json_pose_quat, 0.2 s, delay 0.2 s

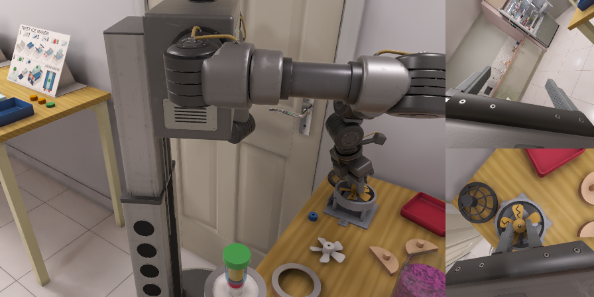R 476 -42 87, 36 19 -91, 48 -88 0, 24. L -279 237 212, -87 -50 -2, -15 30 -94, 110. Base. Camera 168 -881 679, -6 86 -51, 100 8 1
{"right": {"position": [0.476, -0.042, 0.087], "rotation": [0.051, -0.949, -0.240, -0.200], "gripper": 0.024}, "left": {"position": [-0.279, 0.237, 0.212], "rotation": [0.448, -0.246, -0.671, 0.537], "gripper": 0.110}, "base": [0.000, 0.000, 0.000]}

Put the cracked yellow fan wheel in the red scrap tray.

{"right": {"position": [0.514, -0.043, 0.125], "rotation": [0.047, -0.953, -0.221, -0.202], "gripper": 0.018}, "left": {"position": [-0.280, 0.237, 0.212]}}
